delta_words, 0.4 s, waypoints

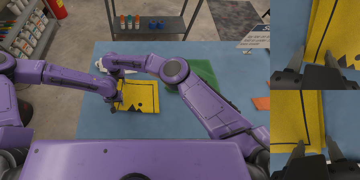R -102 666 396, 8 100 0, -100 8 0, 56. L -106 667 251, 8 100 0, 100 -8 1, 54. Base. Head 0 63. Camera 1535, 0 89 45, 100 0 0

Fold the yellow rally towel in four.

R down 11 near 1 tipaway 0 L left 1 down 12 near 1 tipaway 0 B500500500
